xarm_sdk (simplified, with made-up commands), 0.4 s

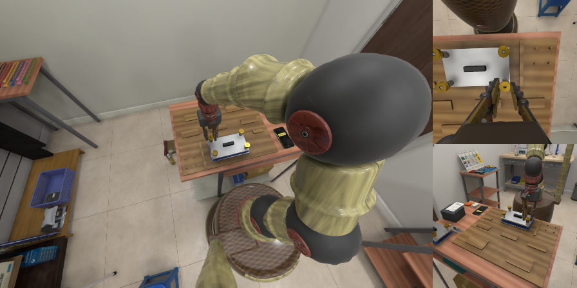R 429 122 109, -1 0 -100, -6 100 0, 25. Camera 38 179 760, 46 -10 -88, -21 -98 0
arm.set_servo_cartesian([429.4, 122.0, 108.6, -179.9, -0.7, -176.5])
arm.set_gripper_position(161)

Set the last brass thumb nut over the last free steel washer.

arm.set_servo_cartesian([429.2, 121.8, 105.4, -180.2, -0.1, -176.5])
arm.set_gripper_position(113)
